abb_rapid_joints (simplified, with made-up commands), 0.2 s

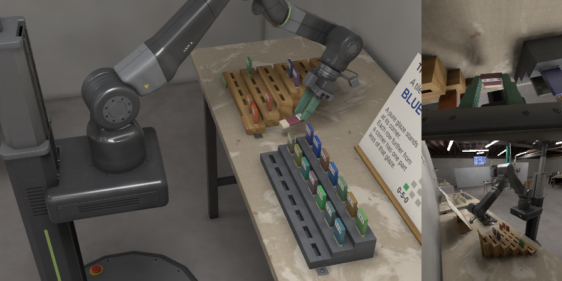R joints -14 62 58 0 93 15, 584 64 899, -53 -14 -84, 3 -99 14, 35. Torso joints 487. Base. Camera 88 -1206 1802, 14 79 -59, 98 -20 -3
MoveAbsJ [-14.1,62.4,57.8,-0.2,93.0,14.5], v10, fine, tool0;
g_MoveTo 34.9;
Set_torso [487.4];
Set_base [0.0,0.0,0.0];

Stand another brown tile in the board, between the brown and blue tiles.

MoveAbsJ [-16.1,58.3,63.1,-5.1,86.1,17.9], v150, fine, tool0;
g_MoveTo 0.0;
Set_base [0.0,0.1,0.0];
